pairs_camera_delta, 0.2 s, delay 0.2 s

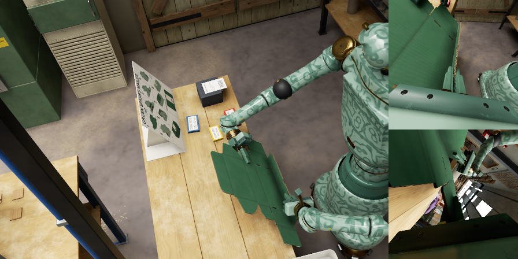R 224 138 1695, 33 79 -52, 63 -59 -50, 3. L 392 278 1656, -20 -27 94, 98 -11 18, 3. Base. Camera 2316, -15 -61 -78

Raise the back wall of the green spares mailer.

R: position x=+0 y=+0 z=+0 rotation rx=+0.0 ry=-0.1 rz=+0.0 grip=-3 | L: position x=-1 y=+0 z=+0 grip=+19
